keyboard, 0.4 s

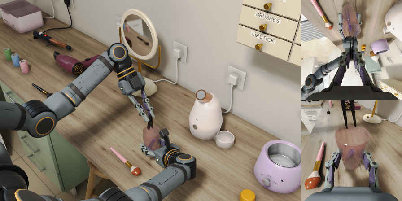R -4 858 843, -46 37 81, 87 0 50, 56. L -15 712 836, 44 78 -45, 81 -14 57, 10. Camera 902, 0 61 79, 100 1 0

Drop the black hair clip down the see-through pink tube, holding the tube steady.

R> x8 L> f36 w10 k6 q5 j2 x10
